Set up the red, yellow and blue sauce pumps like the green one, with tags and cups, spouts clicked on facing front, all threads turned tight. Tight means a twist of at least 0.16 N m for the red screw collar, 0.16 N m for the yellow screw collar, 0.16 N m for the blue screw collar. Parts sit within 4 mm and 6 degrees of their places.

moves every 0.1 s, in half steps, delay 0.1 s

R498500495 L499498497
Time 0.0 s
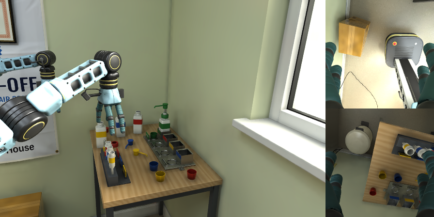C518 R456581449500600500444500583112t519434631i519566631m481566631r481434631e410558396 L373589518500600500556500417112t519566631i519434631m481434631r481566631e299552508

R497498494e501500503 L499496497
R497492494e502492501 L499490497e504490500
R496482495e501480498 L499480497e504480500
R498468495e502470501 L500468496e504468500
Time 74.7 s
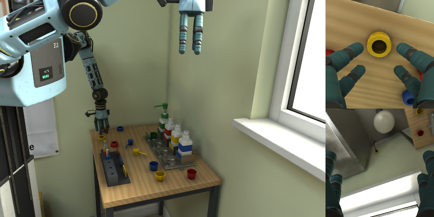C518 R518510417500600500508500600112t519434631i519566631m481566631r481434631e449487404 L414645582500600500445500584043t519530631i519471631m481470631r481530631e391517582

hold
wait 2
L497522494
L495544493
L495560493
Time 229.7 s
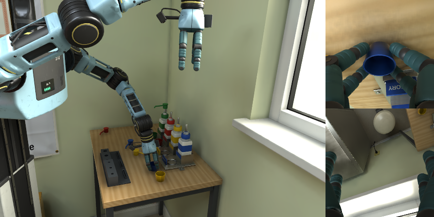C518 R518520417500600500508500600112t519434631i519566631m481566631r481434631e449497404 L494654505522597501494500600025t519520631i519480631m481479631r481521631e442562557

Lt500498500i500504499m500503500r500496499
Lt500495498i500508497m500507498r500491497
Lt500491497i500514495m500513496r500485495
Lt500493498i500512496m500511496r500487496
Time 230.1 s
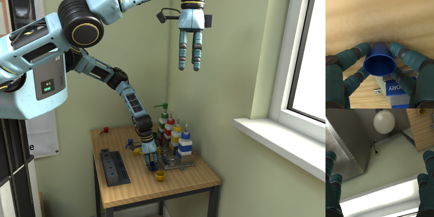C518 R518520417500600500508500600112t519434631i519566631m481566631r481434631e449497404 L494654505522597501494500600022t519519630i519481631m481481631r481519631e442562557

Li500512496m500511496
L498490499
L498476499i500511497m500509497r500490497
L498442499500496500500t499495499i500510497m500508498r500491497
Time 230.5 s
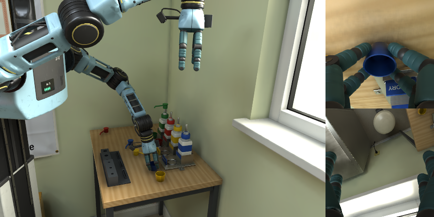C518 R518520417500600500508500600112t519434631i519566631m481566631r481434631e449497404 L494654505522597501494500600020t519518630i519482631m481482630r481518631e441561558

L505410503500492500500i500509497m500507498
L531392519500484500500t499496499i500508498m500506498r500492498e504454522
L560402536500476500500t500497499i500506498m500505498r500494498e512458511
L590444552500470500500t500498499i500505499m500503499r500496499e523478490
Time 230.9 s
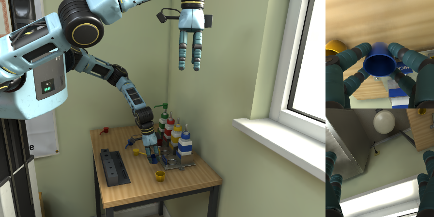C518 R518520417500600500508500600112t519434631i519566631m481566631r481434631e449497403 L496640507523597502488500599021t519519631i519481631m481481631r481518631e441555561

L603492561502466501500t500499500i500504499r500497499e531498471
L597528556502470501500
L578540545501476498500t499496499i500507498m500506499r500493498
L547532527501484498500m500506498
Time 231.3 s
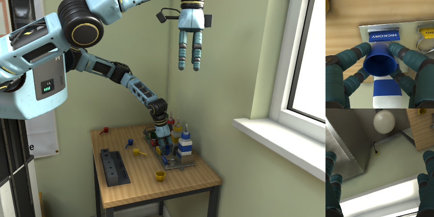C518 R518520417500600500508500600112t519434631i519566631m481566631r481434631e449498404 L512639516521598506471500596022t519519631i519481631m481481631r481519631e446555556

Lm500505499r500493498
Lt500497499i500505498m500504499r500495498
Lt500498499m500503499
Li500504499m500502499r500497499
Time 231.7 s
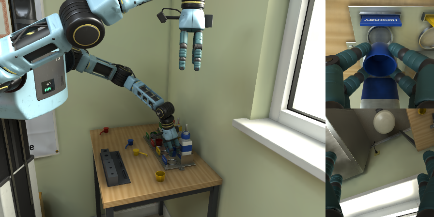C518 R518520417500600500508500600112t519434631i519566631m481566631r481434631e449498404 L517642519521597508466500594022t519519631i519481631m481481631r481519631e447557554

L498500499i500505498m500504499r500495499
L498510499t500494498i500510497m500509497r500490497
L498526499498500504500t500492498i500513496m500512496r500488496
L498540499496500507500r500488496
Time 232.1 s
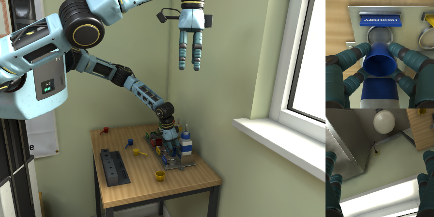C518 R518520417500600500508500600112t519434631i519566631m481566631r481434631e449498404 L517643519521597508466500594021t519519630i519481631m481481630r481518631e447557554

L496546498495500506500
L498542499495500504500t499494498i500511496m500509497r500489496
L496534498t499496498i500509497m500507498r500492497
L498524499t499497499i500507498m500505499r500493498
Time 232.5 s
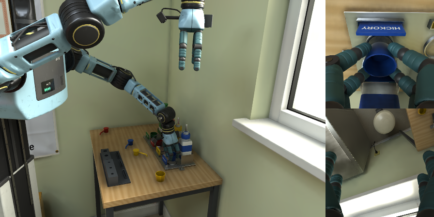C518 R518520417500600500508500600112t519434631i519566631m481566631r481434631e449498404 L517650519517598505466501594020t519518630i519482631m481482630r481518631e448561550

Li500506498r500494498
Lt500494498i500510496m500508497r500491497
Lt500493498i500512496m500511496r500489496
hold
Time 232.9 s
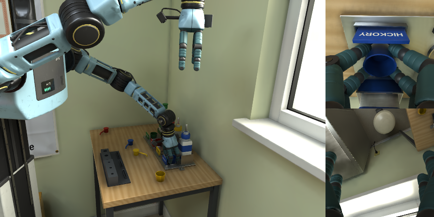C518 R518520417500600500508500600112t519434631i519566631m481566631r481434631e449498404 L517652519517598505466501594021t519519630i519482631m481482630r481518631e448562549

Lr500488496
Lt500495498i500509497m500508497r500491497
Lt500498499i500503499m500503499r500497499
Lt500501500i500499500m500499500r500501500
Lt500503500i500497500m500497500r500503500
Lt500505500i500495500m500495500r500505500
Lt499508500i500492500m500492500r500508500
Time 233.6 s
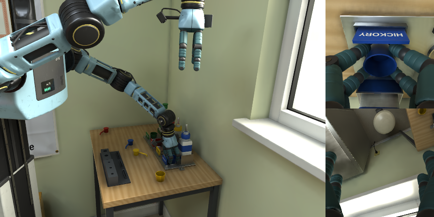C518 R518520417500600500508500600112t519434631i519566631m481566631r481434631e449498404 L517653519517598505466501594025t519520630i519480631m481480630r481521631e448562549

Lt499507501i500492500r500507500
Lt499504501i500495500
L496494498i500498500r500502500
L496476498
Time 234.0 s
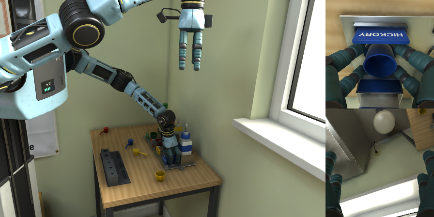C518 R518520417500600500508500600112t519434631i519566631m481566631r481434631e449498404 L517653519517598505466501594039t518528631i519472631m481473630r481528631e448562549

L496454495500502500500t500501500i500499500m500498500r500501500
L488436476500514500500m500498501
L477430449501526498500
L461444414502540496500
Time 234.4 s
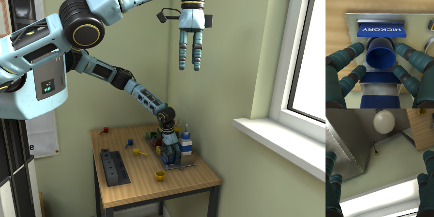C518 R518520417500600500508500600112t519434631i519566631m481566631r481434631e449498404 L516646517518598504470501595041t518528631i519472631m481471631r481528631e447558553

L450464388502550496500
L445488369502556496500e518502474
L444504366502558496500
L449514383502550496500
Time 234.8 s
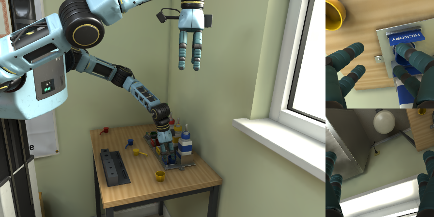C518 R518520417500600500508500600112t519434631i519566631m481566631r481434631e449498404 L509640500521598500497500600041t518529631i519471631m481470631r481529631e449558551

L459516406500540496500
L472512442499526497500
hold
hold
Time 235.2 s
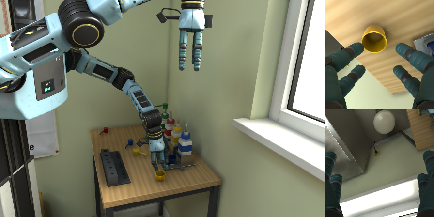C518 R518520416500600500508500600112t519434631i519566631m481566631r481434631e449498404 L503643485522597496518500598041t518529631i519471631m481470631r481529631e451560546

L496500498
hold
hold
L496522498
L496544498
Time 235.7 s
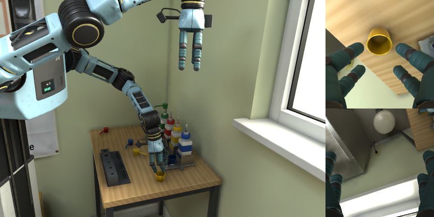C518 R518520417500600500508500600112t519434631i519566631m481566631r481434631e449498404 L502643485522597496520500598041t518529631i519471631m481470631r481529631e451560546

L495560497
L496558498t500495500i500505500m500506500r500495500
L496542498
L497524501t500495500
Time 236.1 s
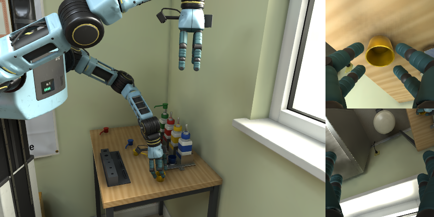C518 R518520417500600500508500600112t519434631i519566631m481566631r481434631e449498404 L502652484522597496520500598037t518527631i519473631m481473631r481527631e450565543

Lt500495500i500505500m500506500r500496500
Lt500495500i500504500m500505500r500496500
Li500504500r500496500
Lt500497499i500504499m500505498r500496499
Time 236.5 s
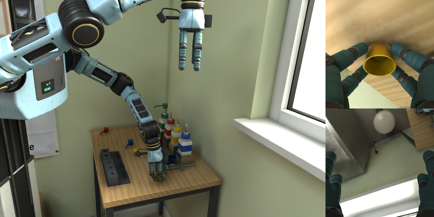C518 R518520417500600500508500600112t519434631i519566631m481566631r481434631e449498404 L502654484522597496520500598026t518520631i519478631m481479631r481522631e450565542

Lt500495498i500508498m500510497r500491498
Lt500492497i500512496m500514495r500488496
Lm500512496
hold
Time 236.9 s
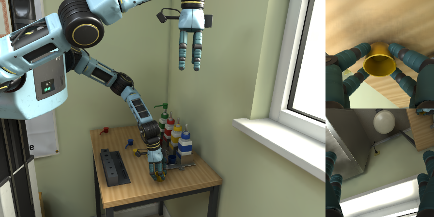C518 R518520417500600500508500600112t519434631i519566631m481566631r481434631e449498404 L502654484522597496520500598021t518519630i519481630m481482630r481519630e450565542

hold
L498498499
L498490499
L496480503500498500500
L492456523500492500500
L485438553500484500500e486462556
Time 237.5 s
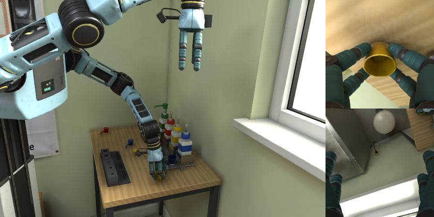C518 R518520417500600500508500600112t519434631i519566631m481566631r481434631e449498404 L502652485522597496519500598021t518518630i519481630m481482630r481519630e450564544

Re501502498 L479432591500474500500
L473438619500468500500
L478448637500464500500
L488458647502462501500
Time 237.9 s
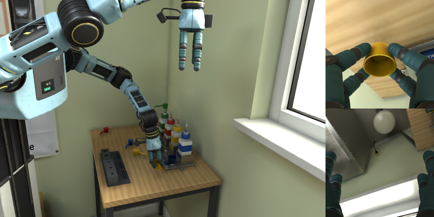C518 R518520417500600500508500600112t519434631i519566631m481566631r481434631e449497403 L499642499523597498505500600021t518518630i519481630m481482630r481519630e443556558

L507468650502462501500
L524478648502462501500
L544486645502462501500e475472530
Re502502501 L553496636500464500500e490480515
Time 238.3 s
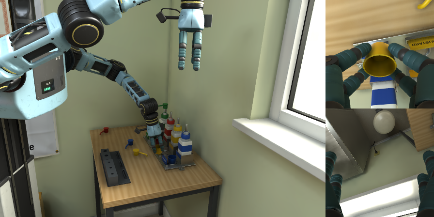C518 R518520417500600500508500600112t519434631i519566631m481566631r481434631e449498404 L500637524522597504484500599021t518518630i519481630m481482630r481519630e435551568

L547516608500470500500
L534532577501478498500
L517530541
L505518516501494498500
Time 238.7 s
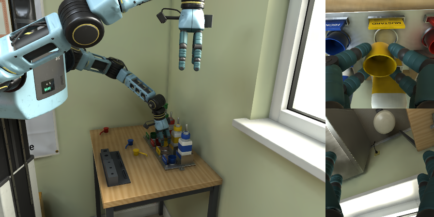C518 R518520417500600500508500600112t519434631i519566631m481566631r481434631e449497403 L508640541521598507468500595021t518518630i519481630m481482630r481519630e436551568

hold
hold
hold
hold
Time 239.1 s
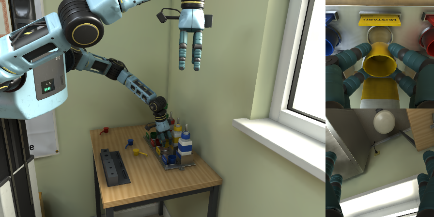C518 R518520417500600500508500600112t519434631i519566631m481566631r481434631e449497403 L508642543521597507466500594021t518518630i519481630m481482630r481519630e436551568

hold
hold
L499498497
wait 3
L497516496501500503500
L496532498499500506500
L496546498498500508500
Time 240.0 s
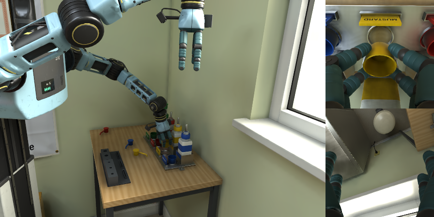C518 R518520417500600500508500600112t519434631i519566631m481566631r481434631e449497403 L508643542521598507467500594021t518518630i519481630m481482630r481519630e437552566

L498546499
L496540498498500504500
L496530498
L496516498
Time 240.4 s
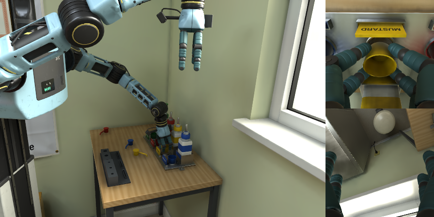C518 R518520417500600500508500600112t519434631i519566631m481566631r481434631e449497403 L508651542517598506466500594021t518518630i519481630m481482630r481519630e439556563

hold
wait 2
Lt500495499i500507498m500508498r500493498
Lt500498499i500502499m500503499r500498499
Lt500501500i500499500m500499500r500501500
